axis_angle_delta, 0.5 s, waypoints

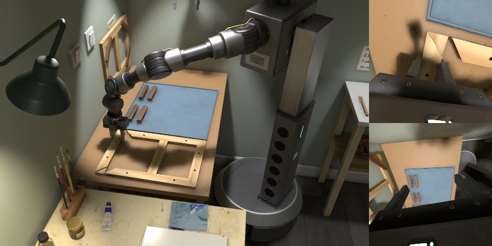R 570 31 452, 0 0 -100, -79 -61 0, 110. L 475 672 14, 0 0 -100, -88 -47 0, 39. Base. Camera -615 1512 1163, 49 -61 -62, -78 -63 1

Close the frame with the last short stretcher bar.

right position: 0.0 0.0 0.0; rotation: 0.01 0.19 0.98 0.7
left position: -0.7 -0.4 0.0; rotation: 0.91 0.41 0.01 0.2; gripper: 2.9
base: 0.0 0.0 0.0
